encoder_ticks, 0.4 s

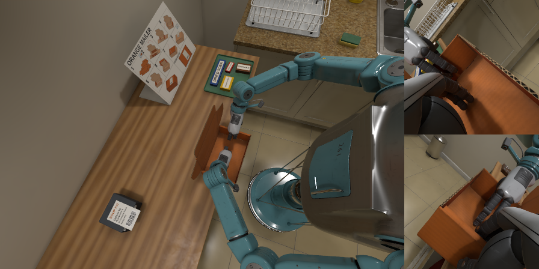R joints 50 35 -60 89 83 -64 -48, 450 -111 932, 0 1 -100, 7 100 1, 3, tips 16 38 123, 23 55 124, 5 56 122. L joints 58 25 -73 81 83 -56 -52, 462 35 917, 9 -1 -100, 6 100 0, 80, tips 15 0 125, 22 -96 125, 4 -94 125. Torso joints 406. Base. Camera 434 242 1762, 18 -34 -92, -95 -31 -7
2620,2448,1367,3060,2988,1323,1504,3,16,38,123,23,55,124,5,56,122,2708,2334,1221,2970,2995,1411,1458,80,15,0,125,22,-96,125,4,-94,125,406,0,0,2048

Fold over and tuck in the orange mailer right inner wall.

2629,2434,1364,3031,2991,1315,1485,0,20,72,104,20,35,113,5,49,119,2685,2351,1232,2987,2871,1556,1407,69,15,-9,126,21,-89,126,4,-90,125,405,0,0,2048
